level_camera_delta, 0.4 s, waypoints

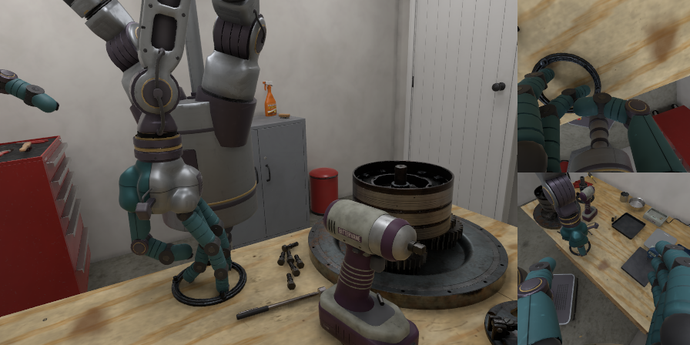R -473 23 568, 73 60 -33, -40 -3 -92, 202, tips 0 -119 232, 37 116 235, 0 116 235, -37 116 235. L -213 369 593, -9 100 -1, -100 -9 -1, 0, tips 0 -35 181, 37 -112 235, 0 -41 235, -37 -112 235. Camera 1265, -2 29 96, 100 8 0

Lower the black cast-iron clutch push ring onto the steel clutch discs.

R502500499500500500500 L504467500500500503500t500500501i500496497m500500500r500496499
